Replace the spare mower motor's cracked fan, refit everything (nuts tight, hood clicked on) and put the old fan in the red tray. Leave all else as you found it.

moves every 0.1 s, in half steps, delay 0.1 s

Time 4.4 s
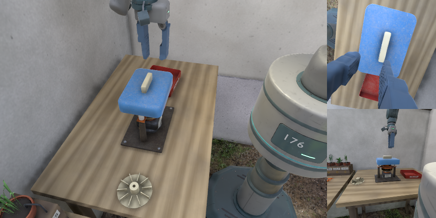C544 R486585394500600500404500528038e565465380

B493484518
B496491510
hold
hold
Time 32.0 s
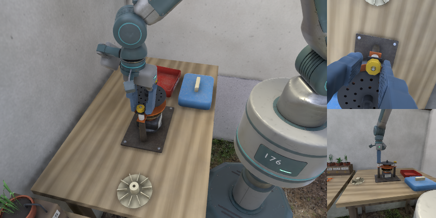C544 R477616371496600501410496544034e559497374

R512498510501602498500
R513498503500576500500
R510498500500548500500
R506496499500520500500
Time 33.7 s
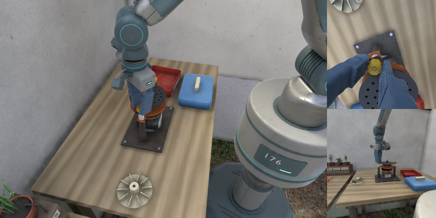C544 R478616372497600504429495570024e559497374

R497498487497386500500
R500498487497386500500
R503498487497384500500
R506498487497384500500
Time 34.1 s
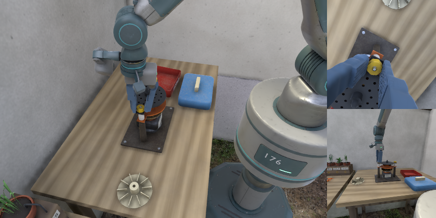C544 R477616369496600500400496492024e559497374

R509498486497386500500
R512498489497386500500
R513498490498386499500
R516498493498386499500
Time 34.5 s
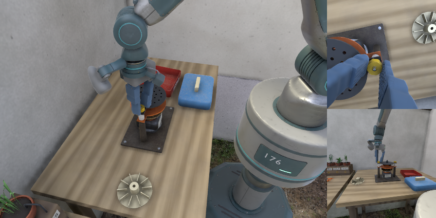C544 R479616367497600497442496419024e559497374

R517496495497386500500
R517496498498386499500
R517496501498386499500
R517496504498386499500
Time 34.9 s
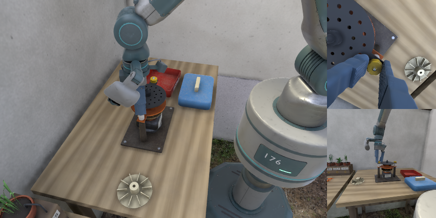C544 R481616366500600497524497403024e559497374

R517496508498386499500
R515496510498384499500
R511496512498384499500
R510496513500386497500
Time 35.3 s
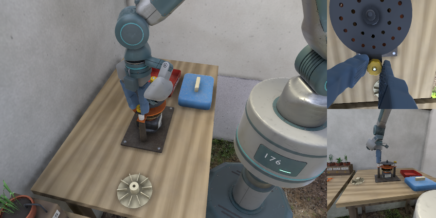C544 R483616368503600498590497457024e560497374

R507496513500386497500
R504498514498386499500
R500498513498386499500
R497498513501386498500
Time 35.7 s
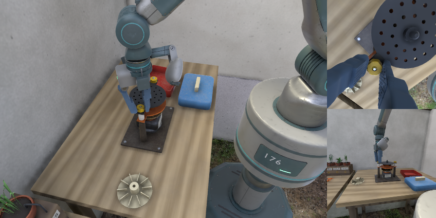C544 R483616371503600501592496540024e560497374

R496498512500386500500
R494498508500396500500
R495498506502414501500
R496498505502442501500
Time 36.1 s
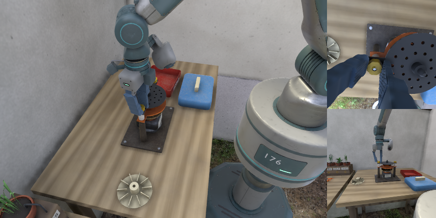C544 R482616372502600504535496594024e559497374

R500498503500474500500
hold
hold
R503498503500500500510
hold
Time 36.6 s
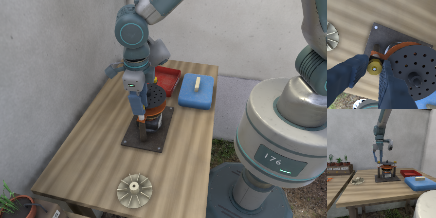C544 R481616372501600504517496599024e559497374

hold
hold
R503496500502504501500
R504496501502520501500
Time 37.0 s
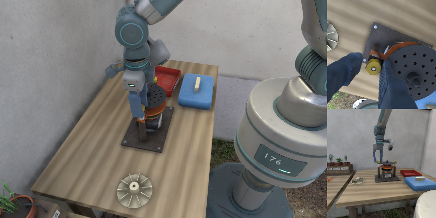C544 R481616373501600504517496598034e559497375

R509496502500542500500
R513496500500570500500
R514498496500592500500
R512498492500600500500
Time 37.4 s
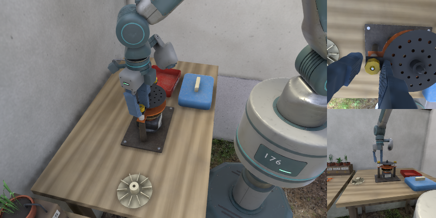C544 R483616373502600504554496584034e560497375

R510498490500604500500
R509496489500604500500
R507496488500604500500
R504498485501604498500
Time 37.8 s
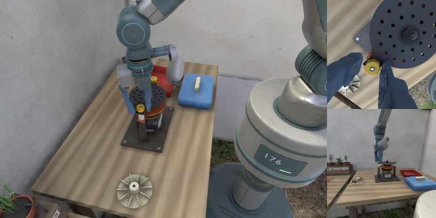C544 R484616370504600501598496521034e560497374

R501498486500604500500
R497498487500604500500
R496496489500604500500
R493496489500604500500
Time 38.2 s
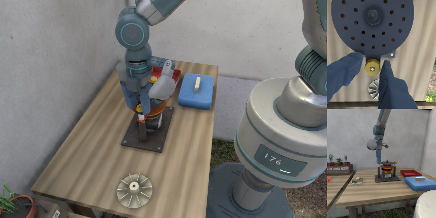C544 R484616368504600498589496454034e560497374

R493498492500600500500
R494498498500580500500
R495498503499554502500
R497496503500528503500
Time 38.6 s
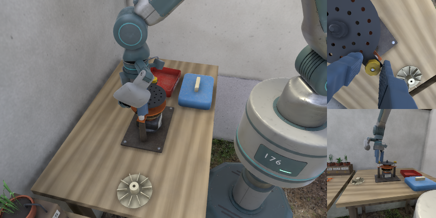C544 R482616366502600496532495405034e559497374

hold
R502496501500500500500
hold
hold
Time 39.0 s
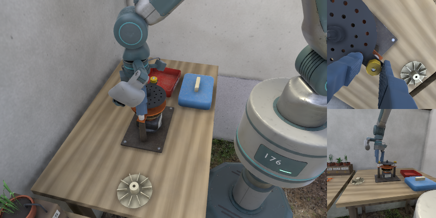C544 R481616366501600496525496403034e559497374

R503498500500500500466
hold
hold
hold
R504498501502494501500
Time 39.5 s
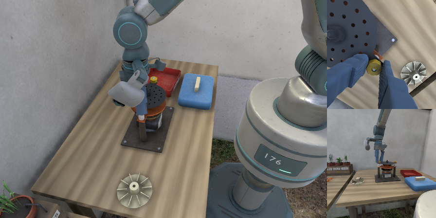C544 R481616366502600496525495403024e559497374

R506496502502470501500
R509496502500442500500
R512496504500414500500
R512496507499394502500
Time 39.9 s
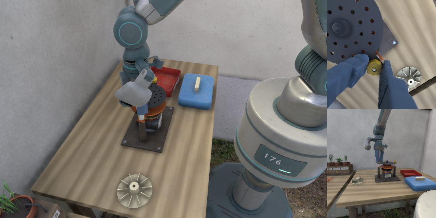C544 R482616367502600496546495411024e559497374

R510496510500386500500
R508494512500384500500
R506494512500384500500
R504494514500384500500
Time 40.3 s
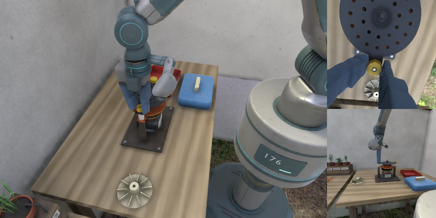C544 R484616369504600499597496475024e559497374

R500494513500384500500
R498492512500384500500
R497492510499384502500
R495494509499388502500
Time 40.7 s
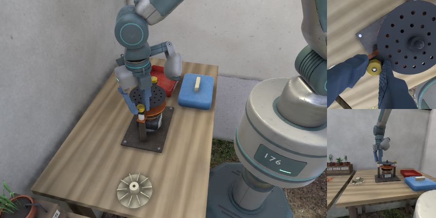C544 R483616371504600502587495549024e560497374

R494498508500404500500
R495498503500426500500
R499498502500458500500
hold
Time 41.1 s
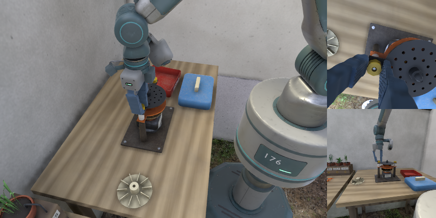C544 R481616373502600504528496596024e560497374

hold
hold
R503478500
R503456500500502500500
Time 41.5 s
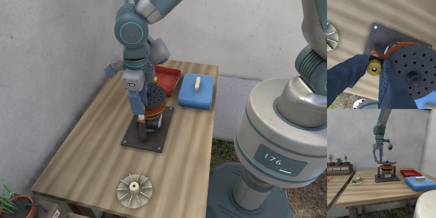C544 R481616373501600504517496598024e559497374

R497438495502516501500
R489436488500536500500
R476460478500560500500
R468494469500582500500
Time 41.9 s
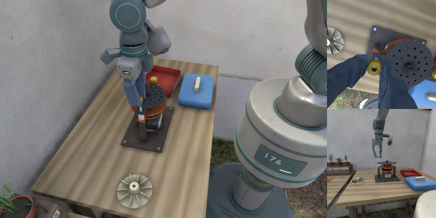C544 R480604371501600504530495595024e563495374

R464524465500594500500
R462542464500596500500
R464554465500596500500
R465560464499596502500
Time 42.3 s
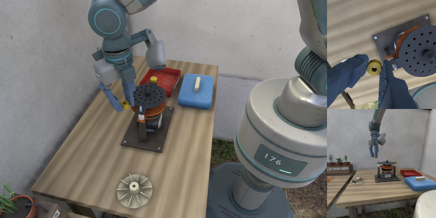C544 R472608364504600503583495556024e554501371

R464568465500596503500
R464578465500596503500
R462588464499594502500
R464594465499592502500
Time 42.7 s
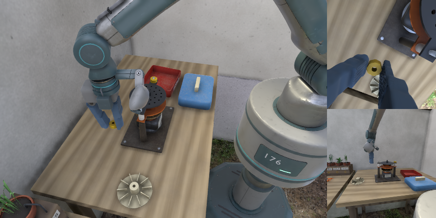C544 R463624356505600500599495487024e542511367

R469598472500582503500
R475592477500566503500
R484574485500544503500
R492554491500526503500
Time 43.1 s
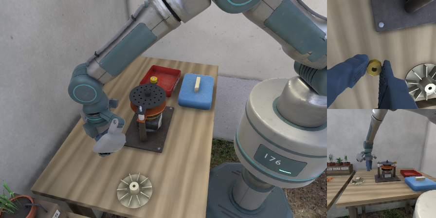C544 R456645350504600498574495433024e531526364

R498534496499512502500
R501522498499504502500
R502512501
R502508501
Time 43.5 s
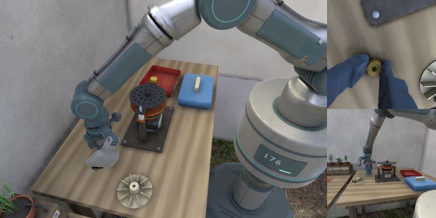C544 R454655348503600497565496424024e527532363

hold
hold
R503500500500500500514
hold
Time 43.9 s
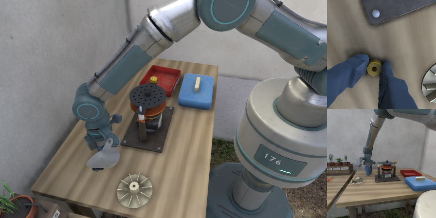C544 R454656348503600497565496424024e527532363

hold
hold
R503498500
R504496498
R507492498
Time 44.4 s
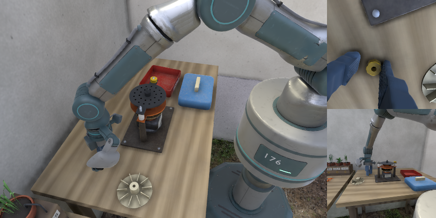C544 R454656348503600497565496424038e527532363

R506474499
R504454501500504500500
R505426507500510500500
R510404513500518500500
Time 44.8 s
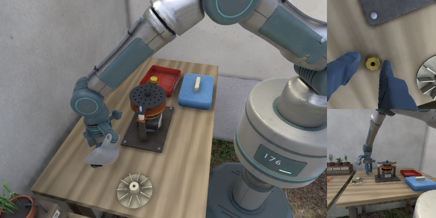C544 R455649348503600497563496422038e529529363

R515390523500536500500
R520390532498554499500
R526398544498572499500
R530410552498586499500
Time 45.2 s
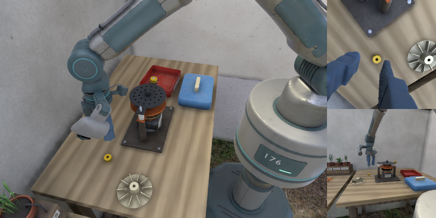C544 R458626354501600495535495406038e538516367

R533426555498592499500
R532440556498594499500
R532454556498596499500
R533462558500596500500
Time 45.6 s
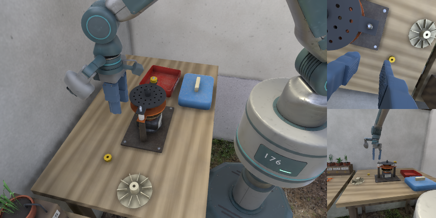C544 R463613364498600494475493403038e550504374

R533468558500596500500
R533474558500598500500
R535480559500598500500
R535484559502596501500
